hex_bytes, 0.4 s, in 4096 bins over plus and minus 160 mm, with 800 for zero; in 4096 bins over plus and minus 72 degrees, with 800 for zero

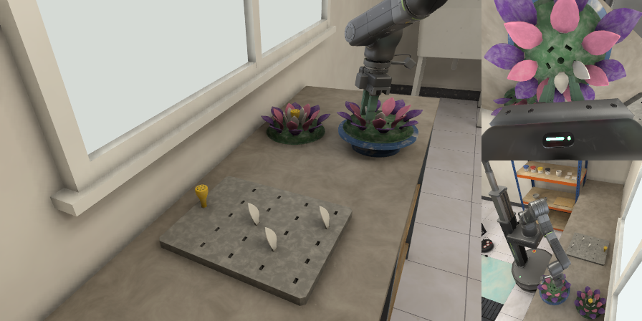R 324 438 975, -10 99 -1, 10 0 -99, 27. Base. Camera 547, -4 50 87, 100 8 0

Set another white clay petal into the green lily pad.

7FB7FD8068008008009E5800800800
